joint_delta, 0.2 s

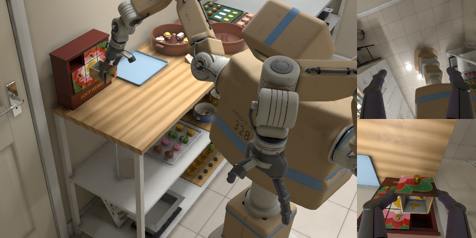R joints 27 135 -72 103 -35 12 63, 102 -746 206, 12 -34 -93, 94 33 0, 62, tips 0 -40 146, 0 39 147. L joints 161 -2 -146 76 -70 81 -127, 365 187 457, 0 0 -100, 0 -100 0, 126, tips 0 75 146, 0 -74 147. Torso joints 587. Base. Camera 927 516 1158, -55 -56 -62, -74 68 4

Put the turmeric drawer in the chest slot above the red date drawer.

R451467572435475528504486t500518496i500473494 L501500500500500501500500 B500500500
